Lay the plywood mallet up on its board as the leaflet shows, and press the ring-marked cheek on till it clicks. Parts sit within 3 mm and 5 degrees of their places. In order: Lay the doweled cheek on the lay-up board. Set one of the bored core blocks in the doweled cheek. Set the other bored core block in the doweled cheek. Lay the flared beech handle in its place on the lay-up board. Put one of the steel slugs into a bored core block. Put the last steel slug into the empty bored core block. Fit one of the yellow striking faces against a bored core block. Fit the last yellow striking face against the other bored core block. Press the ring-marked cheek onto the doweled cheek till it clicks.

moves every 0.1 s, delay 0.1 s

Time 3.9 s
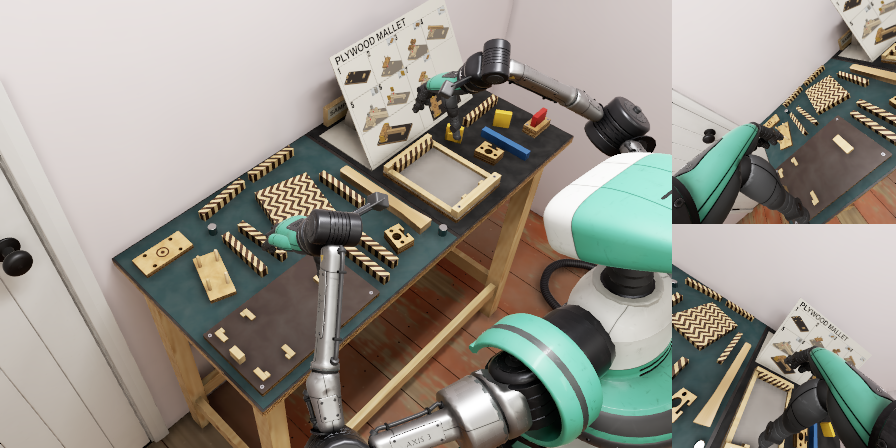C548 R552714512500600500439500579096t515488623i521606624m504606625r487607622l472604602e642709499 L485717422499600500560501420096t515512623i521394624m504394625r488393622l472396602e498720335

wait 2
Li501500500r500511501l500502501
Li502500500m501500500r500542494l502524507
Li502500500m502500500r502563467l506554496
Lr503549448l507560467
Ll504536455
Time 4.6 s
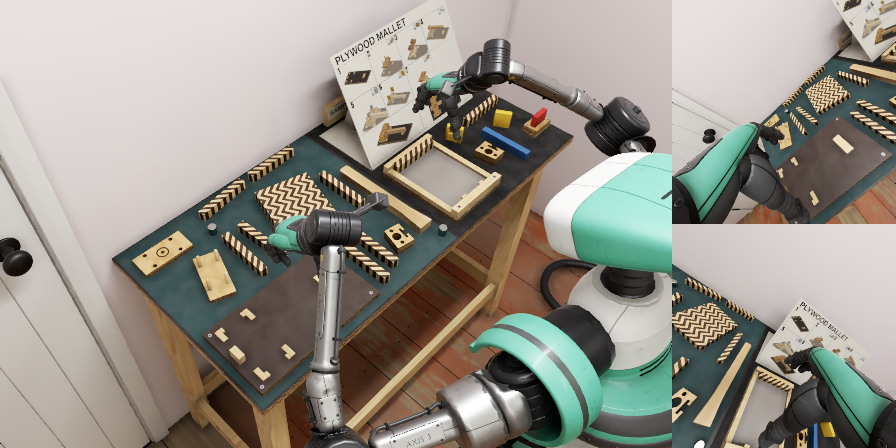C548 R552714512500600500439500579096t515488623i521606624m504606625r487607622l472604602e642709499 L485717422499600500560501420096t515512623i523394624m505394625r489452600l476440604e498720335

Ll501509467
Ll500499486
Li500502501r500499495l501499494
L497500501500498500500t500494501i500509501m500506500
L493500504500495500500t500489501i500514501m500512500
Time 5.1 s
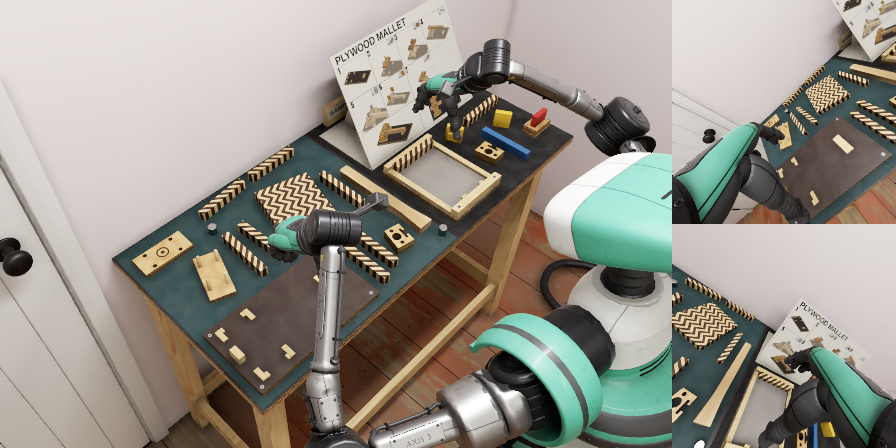C548 R552714512500600500439500579096t515488623i521606624m504606625r487607622l472604602e642709499 L485717422499600500560501420096t515512623i523396625m506394625r490460568l479461560e498720335

L486500509500488500500t500488501i501512500m500512500
L477500514500481500500t500488500i501509500m500512500
L467500519500474501500t500495500i500504500m500505500
L460500523499468501500t500495500i500503500m500505500
L457500524499465502500t500494500i500502500
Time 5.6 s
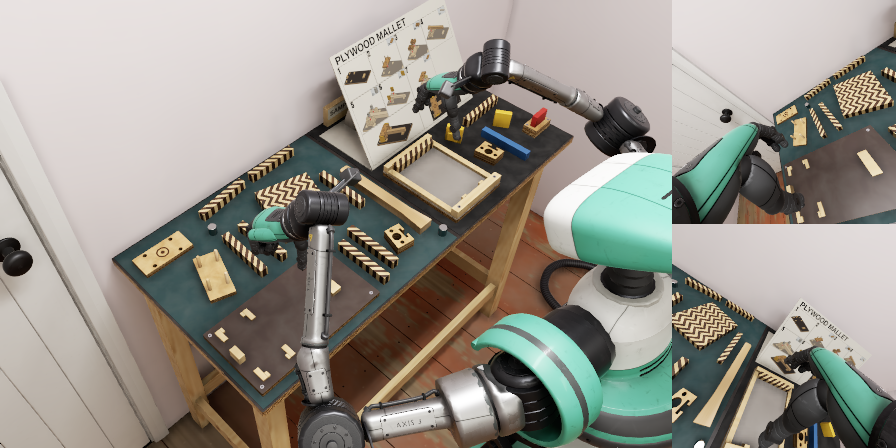C548 R552714512500600500439500579096t515488623i521606624m504606625r487607622l472604602e642709499 L473717429500600501583501444070t515496624i524413626m506410625r490460566l479461560e494723347

L457500525500465502500t501481499i499508500m500509499r500500498l500500498
L456504525500465502500t500495500i500502500m500503500r500500499l499500500
L455510525500464502500t500505500i500498500m500499500r500500501l500500501
L457518523499465503500r500500501
L460526522499467503500
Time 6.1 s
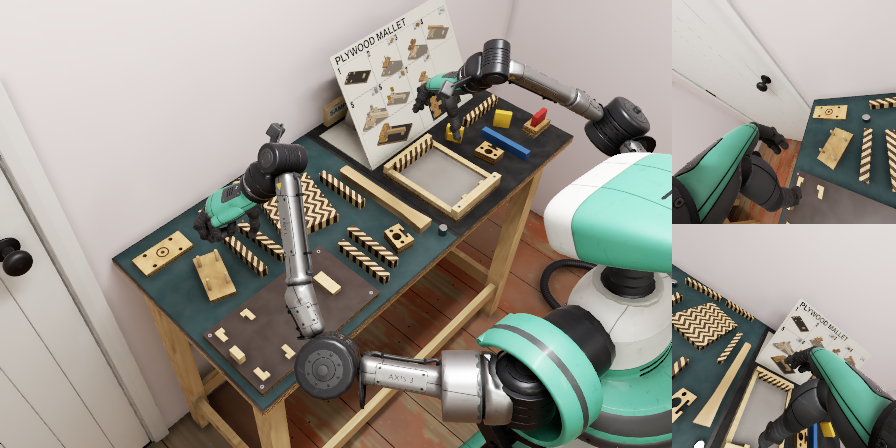C548 R552714512500600500439500579096t515488623i521606624m504606625r487607622l472604602e642709499 L449720443500600500600500505060t515490624i524415626m506415625r490460566l479461560e494720374

L466532518500473502500
L475536513500480502500
L484537507500488502500e507507514
L492538503500494502500e502513501
L497538500
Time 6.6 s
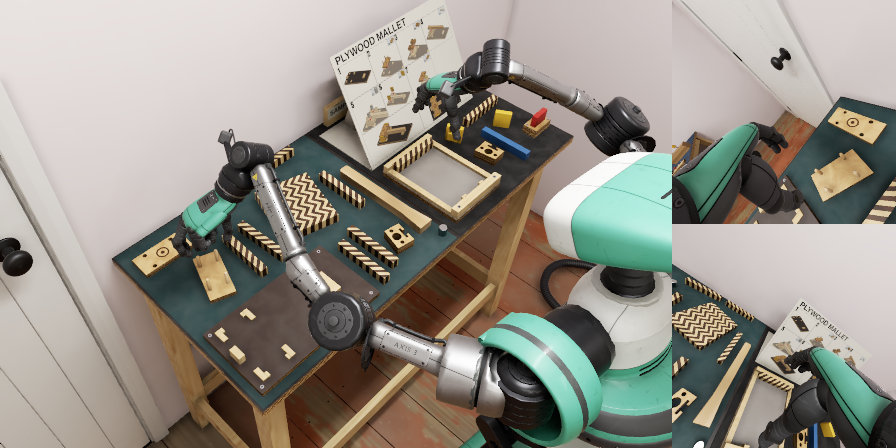C548 R552714512500600500439500579096t515488623i521606624m504606625r487607622l472604602e642709499 L436738451499600499591502542064t515493624i524414626m506414625r490460566l479461560e500718392

L500537500
L501535500
L500532500
L500524499
L500516499
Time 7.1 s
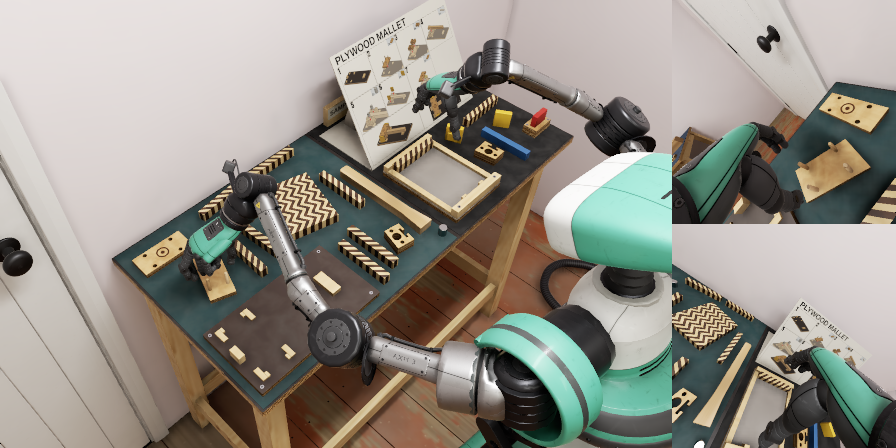C548 R552714512500600500439500579096t515488623i521606624m504606625r487607622l472604602e642709499 L435757451498600499590503543064t515493624i524414626m506414625r490460566l479461560e500728389

L500508499
hold
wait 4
L501499500
hold
L500499500
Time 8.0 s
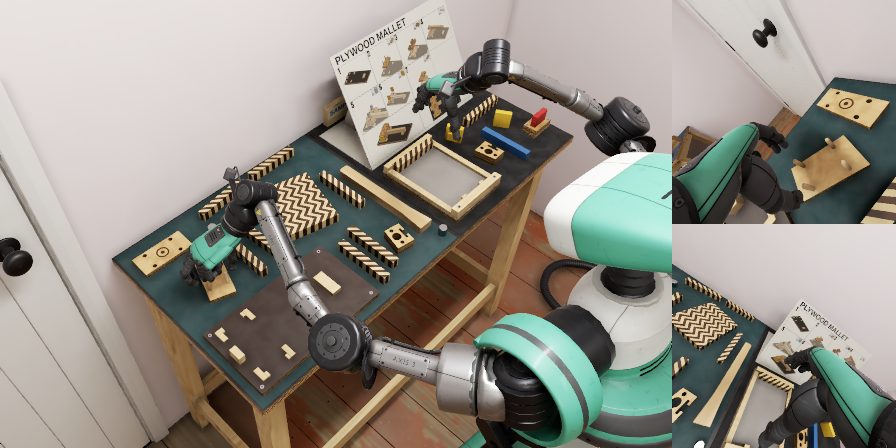C548 R552714512500600500439500579096t515488623i521606624m504606625r487607622l472604602e642709499 L435760451498600499590503543064t515493624i524414626m506414625r490460566l479461560e500730388

hold
hold
L501499503
L501500506
L500504508500501500500
L500510509
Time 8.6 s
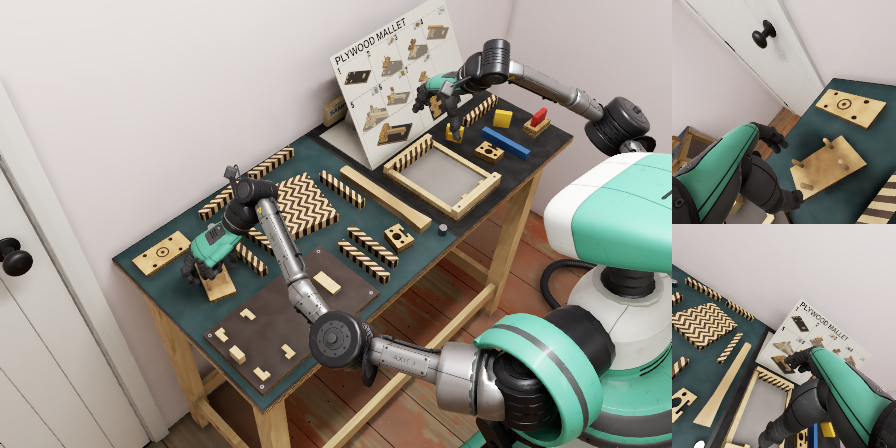C548 R552714512500600500439500579096t515488623i521606624m504606625r487607622l472604602e642709499 L435760452498600499590503543064t515493624i524414626m506414625r490460566l479461560e500729390

L501517506
L500522502
L500524500
L500522500501501500500
L501518499
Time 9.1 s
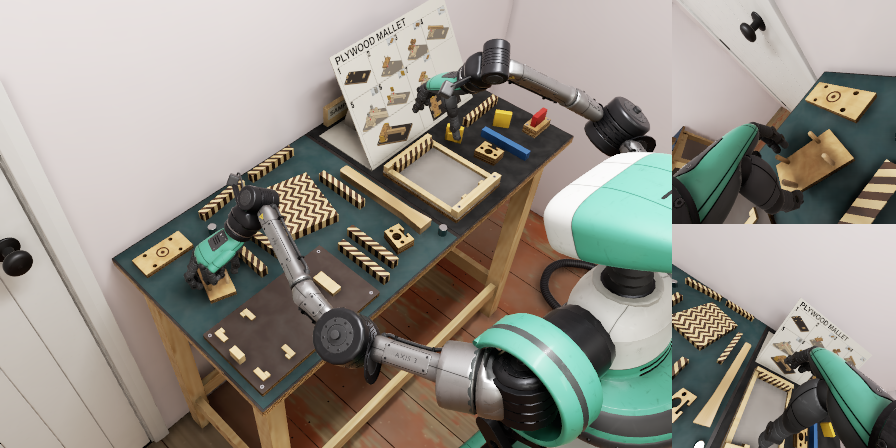C548 R552714512500600500439500579096t515488623i521606624m504606625r487607622l472604602e642709499 L435769454498600499591502542064t515493624i524414626m506414625r490460566l479461560e502732392

L500511499
L500505500
hold
hold
hold
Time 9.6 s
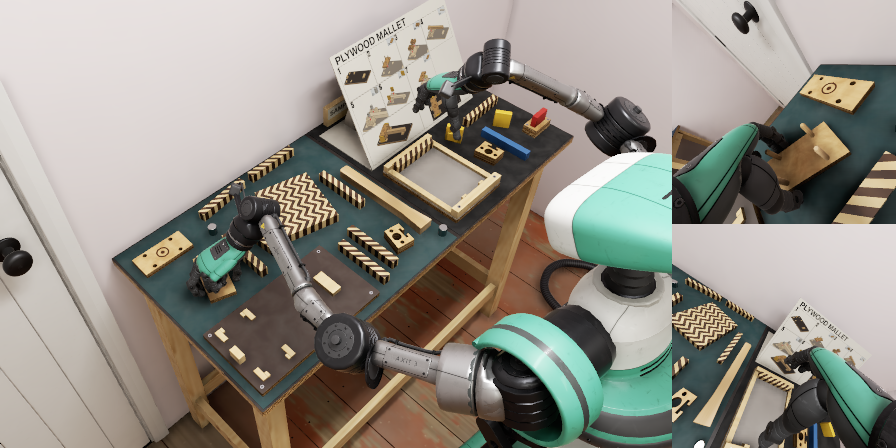C548 R552714512500600500439500579096t515488623i521606624m504606625r487607622l472604602e642709499 L435774454498600500591502541064t515493624i524414626m506414625r490460566l479461560e503735391

Lt500494500i500504500m500505500
hold
Lt500494500i500504500m500505500
L500501499t500495500i500505500m500505500
Lt500495500m500505500
Lt500498500i500500499m501500500
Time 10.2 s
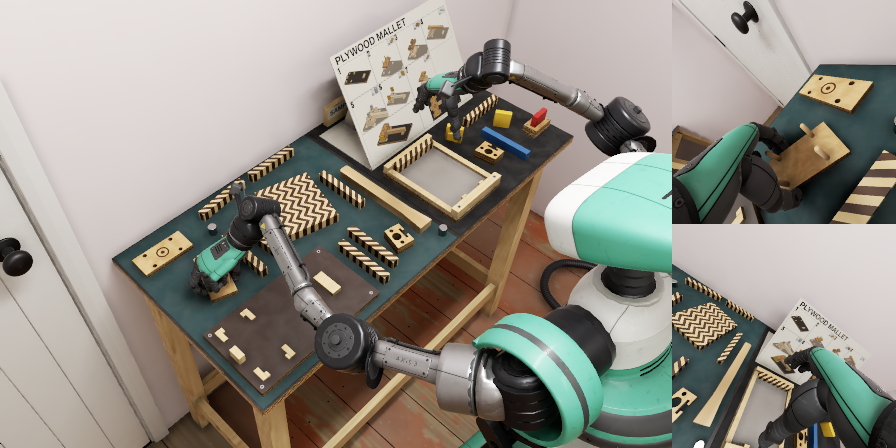C548 R552714512500600500439500579096t515488623i521606624m504606625r487607622l472604602e642709499 L435774455498600500591502541056t515490624i524419626m506420625r490460566l479461560e502735391

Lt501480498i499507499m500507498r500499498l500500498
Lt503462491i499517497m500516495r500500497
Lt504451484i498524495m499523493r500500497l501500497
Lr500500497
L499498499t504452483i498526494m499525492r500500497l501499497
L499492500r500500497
